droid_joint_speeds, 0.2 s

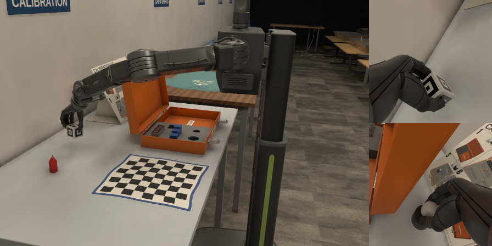R joints 34 68 -40 78 111 -67 -50, 478 -392 904, -19 17 -97, 67 74 0, 20, tips 13 23 104, 17 56 105, 3 57 105, -10 51 102, -23 53 92. L joints 87 33 -114 66 98 -28 1, 665 179 902, 1 0 -100, -85 52 -1, 41, tips 14 -12 105, 18 -66 106, 3 -65 105, -11 -65 102, -23 -62 92. Torso joints 761. Base. Camera 62 1466 1402, 12 -94 -32, -99 -14 4

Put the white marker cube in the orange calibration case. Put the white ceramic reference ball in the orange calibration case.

[-0.55, 0.73, 0.17, 0.35, 0.67, 0.15, -0.35, 0.94, 0.000, 0.008, -0.005, 0.003, -0.008, -0.004, -0.001, -0.006, 0.000, 0.000, 0.000, 0.000, 0.000, 0.000, 0.000, 0.56, 0.55, -0.42, 1.16, -0.90, 0.03, 1.27, 0.67, 0.000, 0.000, 0.000, 0.000, 0.000, 0.000, 0.000, 0.000, 0.000, 0.000, 0.000, 0.000, 0.000, 0.000, 0.000, -0.005, 0.000, 0.000, 0.00]
